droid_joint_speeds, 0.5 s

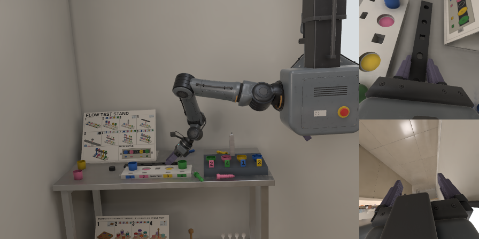R joints 127 -20 -108 117 -72 46 134, 214 -22 146, -11 -57 -81, 98 -18 0, 94. L joints -33 106 -8 110 -65 -42 27, 299 673 19, 5 70 -71, 100 -7 0, 41. Torso joints 397. Camera -1440 618 606, 98 -1 -20, -2 -100 -5

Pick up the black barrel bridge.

[0.00, 0.00, 0.00, 0.00, 0.00, 0.00, 0.00, 0.00, 0.62, 0.31, -0.72, 0.11, 0.32, 0.27, -0.15, 0.67, 0.000]
